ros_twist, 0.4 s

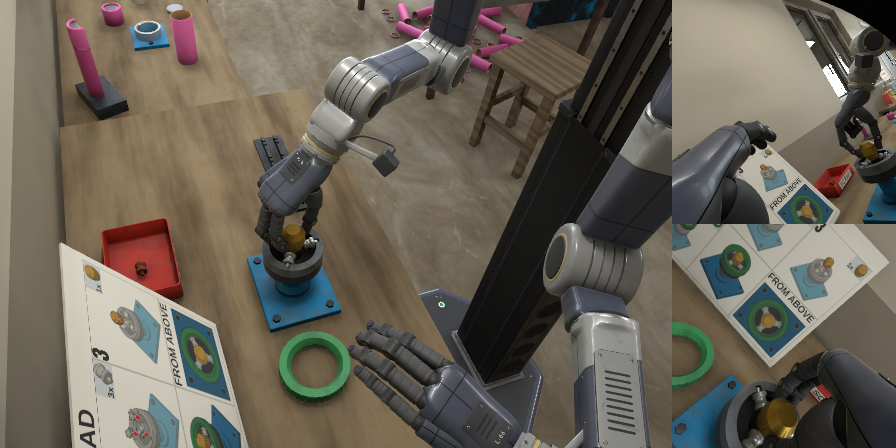R 428 -7 136, -1 0 -100, 96 29 -1, 29, tips 14 24 124, 24 68 125, 6 67 126, -10 43 56, -22 42 51. L 387 281 206, 32 -69 -65, -44 51 -74, 96, tips 15 26 114, 21 -121 115, 4 -121 116, -13 -121 112, -29 -118 92. Base. Camera 578 496 761, -26 -61 -75, -94 33 6

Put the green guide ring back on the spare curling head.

right_twist: {linear: {x: 0.001, y: 0.000, z: -0.001}, angular: {x: -0.01, y: -0.01, z: -1.91}}
right_gripper: {position: 0.014}
right_thumb: {thumb_x: 0.000, thumb_y: -0.009, thumb_z: 0.002}
right_index: {index_x: 0.000, index_y: 0.003, index_z: 0.000}
right_middle: {middle_x: 0.001, middle_y: 0.003, middle_z: 0.000}
right_ring: {ring_x: 0.000, ring_y: 0.000, ring_z: 0.000}
right_little: {little_x: 0.000, little_y: 0.000, little_z: 0.000}
left_twist: {linear: {x: 0.000, y: 0.000, z: 0.000}, angular: {x: 0.00, y: 0.00, z: 0.00}}
left_gripper: {position: 0.096}
left_thumb: {thumb_x: 0.000, thumb_y: 0.000, thumb_z: 0.000}
left_index: {index_x: 0.000, index_y: 0.000, index_z: 0.000}
left_middle: {middle_x: 0.000, middle_y: 0.000, middle_z: 0.000}
left_ring: {ring_x: 0.000, ring_y: 0.000, ring_z: 0.000}
left_little: {little_x: 0.000, little_y: 0.000, little_z: 0.000}
cmd_vel: {linear: {x: 0.000, y: 0.000}, angular: {z: 0.000}}
